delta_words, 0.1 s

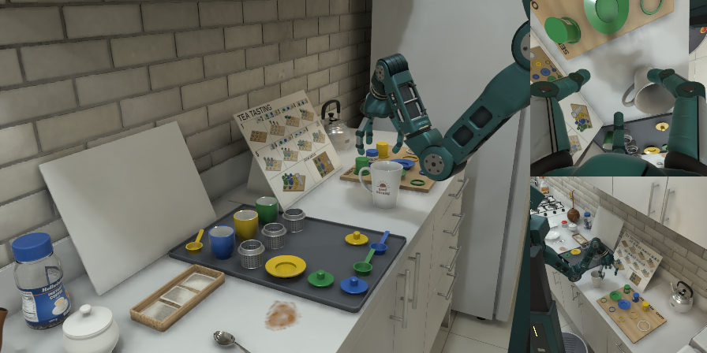R 298 389 1301, -4 100 4, 11 5 -99, 94, tips 0 -55 152, 48 28 152, -48 28 152. Base. Camera 539, -2 34 94, 100 5 0

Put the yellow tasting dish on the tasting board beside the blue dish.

R left 42 up 11 near 40 tipaway 2 ccw 5 tipleft 1 open 1t500500500i500500500m500501500 B500500500
